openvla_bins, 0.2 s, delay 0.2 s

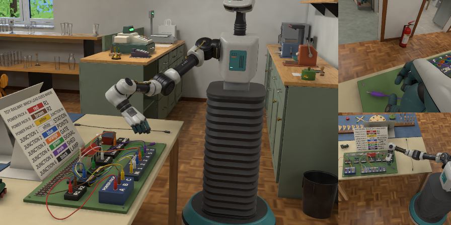R -109 94 1839, 33 81 48, 58 23 -78, 11, tips 17 29 106, 17 65 108, 7 44 74, -10 40 66, -21 39 60. Base. Camera 1416, 2 -96 -26

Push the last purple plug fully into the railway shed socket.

133 146 136 128 118 125 28 128 128 128 128 128 128 128 128 128 128 128 128 128 128 128 128 128 128
